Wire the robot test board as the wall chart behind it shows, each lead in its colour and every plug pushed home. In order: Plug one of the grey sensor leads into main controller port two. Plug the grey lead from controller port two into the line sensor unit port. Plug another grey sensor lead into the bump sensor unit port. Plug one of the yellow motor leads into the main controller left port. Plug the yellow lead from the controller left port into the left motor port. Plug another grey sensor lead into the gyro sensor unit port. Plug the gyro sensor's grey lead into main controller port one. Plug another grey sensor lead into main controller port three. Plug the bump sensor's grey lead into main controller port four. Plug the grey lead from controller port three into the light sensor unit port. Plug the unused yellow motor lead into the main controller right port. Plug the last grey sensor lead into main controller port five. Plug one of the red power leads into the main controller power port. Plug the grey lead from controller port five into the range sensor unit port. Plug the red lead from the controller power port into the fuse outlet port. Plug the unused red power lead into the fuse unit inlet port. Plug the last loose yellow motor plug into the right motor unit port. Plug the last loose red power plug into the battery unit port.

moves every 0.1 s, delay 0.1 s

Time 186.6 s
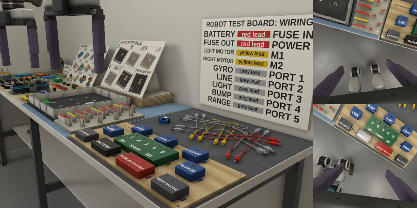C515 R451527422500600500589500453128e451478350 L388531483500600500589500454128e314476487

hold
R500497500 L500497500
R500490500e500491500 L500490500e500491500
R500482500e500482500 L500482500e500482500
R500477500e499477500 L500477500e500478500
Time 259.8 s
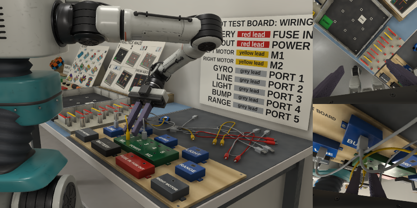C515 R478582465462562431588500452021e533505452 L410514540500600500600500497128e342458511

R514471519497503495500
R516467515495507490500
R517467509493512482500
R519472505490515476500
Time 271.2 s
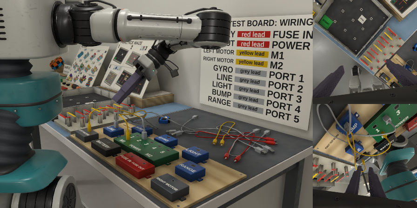C515 R466561486432570478483456412021e533503430 L410514540500600500600500497128e342459511

R534501503468531488500
R534501504468531488500
R534500505468531488500
R534500504468531487500
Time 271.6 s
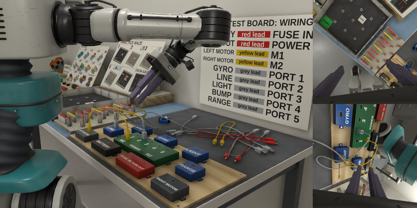C515 R481561488433570475441430460021e533502431 L410514540500600500600500497128e342459511

R534501504469530487500
R534501504469531487500
R534501504469531486500
R534502504469530486500
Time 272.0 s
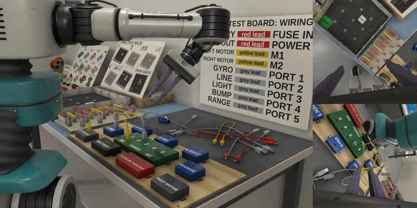C515 R495561490434570473425437518021e534501435 L410514540500600500600500497128e342458511

R533508504470530487500
R531516503472528487500
R526523502477523489500
R519527502483517491500
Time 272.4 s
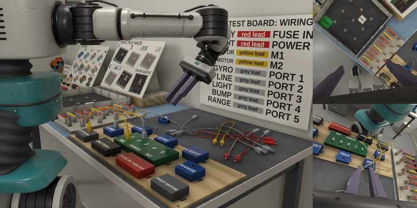C515 R511565491435570470441479578021e534500442 L410514540500600500600500497128e342458511

R512526502489511494500
R506522501495505497500
R502515500499502498500
R500509500500500499500
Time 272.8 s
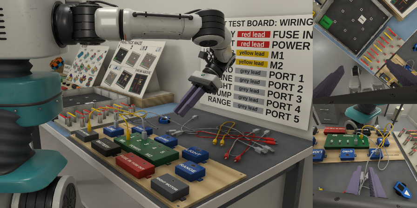C515 R517576492436570469456499590021e534502448 L410514540500600500600500497128e342458511

hold
hold
hold
hold
R490490498501501497500
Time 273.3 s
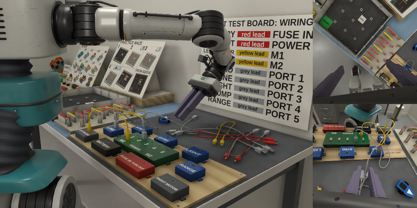C515 R517578492436570469456500590021e533502449 L410514540500600500600500497128e342459511

R480483497502501495500
R476493497503501494500
R478510499503501494500
R486519499502500496500
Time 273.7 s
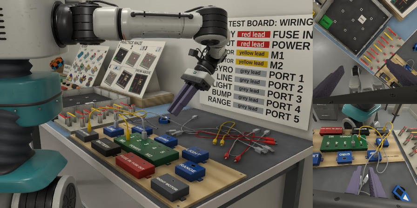C515 R510574491441576472457500590021e534501441 L410514540500600500600500497128e342459511

R495522497501500498500
R501523494
R503522491
R504519491
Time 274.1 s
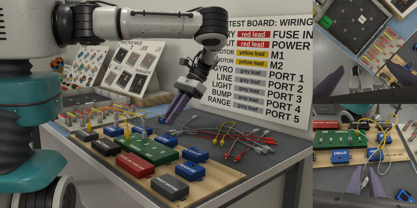C515 R507583490444579473457500590021e534501439 L410515540500600500600500497128e342459511

R504516493
R505511497501500499500
R507507502
R511503505
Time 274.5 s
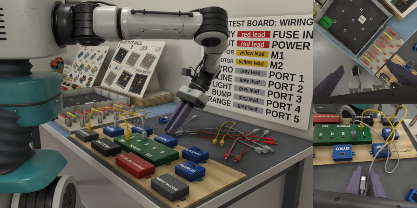C515 R509590487444579474457500590021e534501440 L410514540500600500600500497128e342459511

R516501508
R518501508
R516500508
R511500506
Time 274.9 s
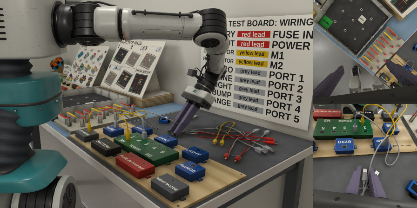C515 R514591489444579474457500591021e534502444 L410515540500600500600500497128e342459511

R506500503
R503500501
hold
hold
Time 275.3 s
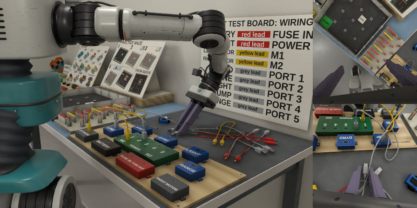C515 R518591491444579474458500591021e534503446 L410514540500600500600500497128e342459511

R500488500497500506500
R500477499494500511500
R501476498496500508500
R502480495
